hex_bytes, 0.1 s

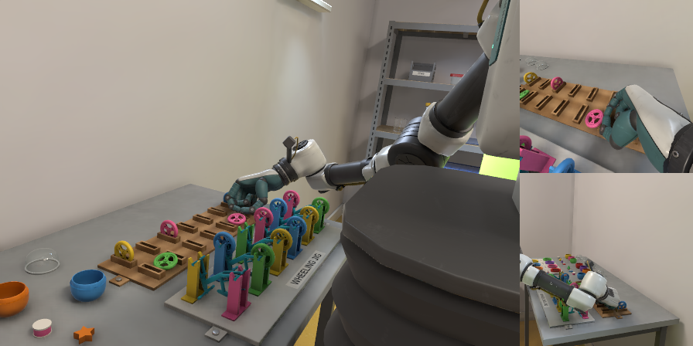R -16 340 857, -27 76 -60, -91 0 41, 0, tips 18 40 105, 19 53 107, 6 44 64, -10 43 57, -21 41 51. Base. Camera 359, 3 26 96, 100 -10 0

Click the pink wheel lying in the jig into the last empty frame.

86A80878E800800800FF97FF81C7F17FE7E07F58008008008027FC80E800800800800800800
